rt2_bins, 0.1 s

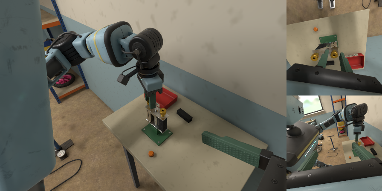R 390 -139 325, -20 94 -29, 98 21 0, 110. L 518 147 155, 1 0 -100, 24 97 0, 35. Base. Camera 303 -190 541, 37 65 -67, 84 -54 -7

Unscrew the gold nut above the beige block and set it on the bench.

0 128 128 128 128 128 128 0 128 128 128 129 129 128 174 128 128 128
